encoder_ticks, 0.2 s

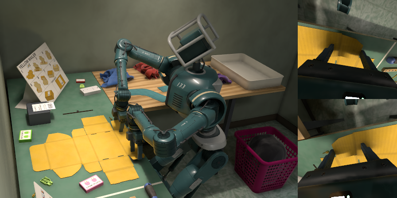R joints 112 19 -125 114 96 -69 79, 378 -110 24, 4 -21 -98, -14 97 -22, 81. L joints 84 37 -96 123 81 -97 94, 341 150 24, -2 22 -98, -14 97 22, 81. Torso joints 310. Base. Camera 691 1325 991, -28 -83 -48, -96 27 9
3320,2270,621,3345,3142,1259,2943,81,3006,2471,957,3442,2975,940,3119,81,310,0,0,2048

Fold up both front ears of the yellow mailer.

3317,2182,610,3303,3163,1195,2979,78,3035,2386,906,3386,3005,888,3151,78,307,0,0,2048
